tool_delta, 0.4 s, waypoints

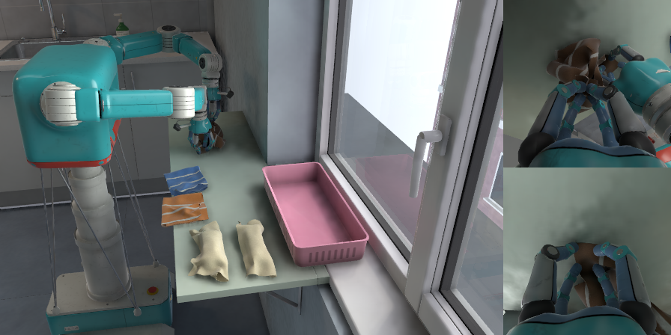R -196 752 1586, 1 100 6, 34 -6 94, 34, tips 0 -26 125, 22 0 123, 0 22 123, -21 0 123. L -168 663 1657, -6 99 -16, 35 -13 -93, 5, tips 0 7 124, 11 0 124, 0 -11 123, -11 0 124. Base. Camera 768, 0 47 88, 100 1 0

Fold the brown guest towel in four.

R500500507500500500497t500504498i500500500m500500500r500500500 L501500501500500500495t500476483i466500474m500532476r534500473 B500500500
